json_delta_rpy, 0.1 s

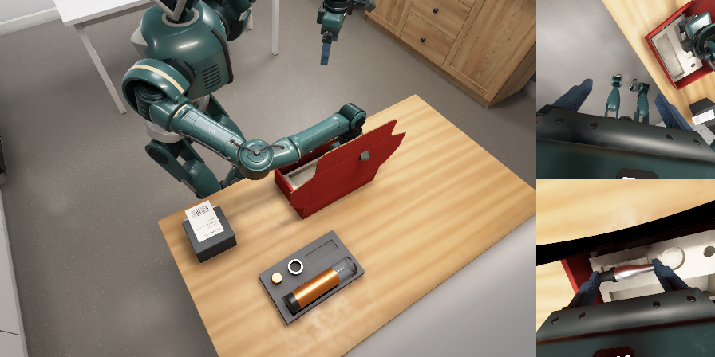R 581 -86 870, 16 -12 -98, -64 -77 -1, 89. L 433 118 1145, 0 0 -100, 0 -100 0, 110. Base. Camera 547 -737 1730, -19 52 -83, 94 33 -1

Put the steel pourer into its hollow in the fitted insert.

{"right": {"position": {"x": 0.4, "y": 0.9, "z": -2.1}, "rotation": {"roll": 0.0, "pitch": 0.0, "yaw": 0.3}, "grip": 0.72}}
